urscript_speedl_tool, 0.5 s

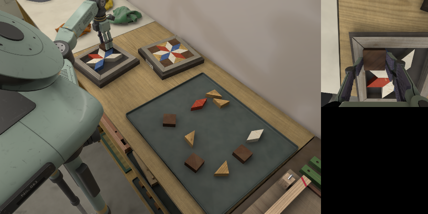R -313 810 1167, 0 100 0, 72 0 -69, 54. Base. Camera 882, 0 76 65, 100 1 0

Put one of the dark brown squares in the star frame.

speedl(in_tool([0.001, 0.000, 0.021, 0.00, 0.00, 0.00]), a=5)
rq_move(159)
set_base([0.000, 0.000, 0.000])
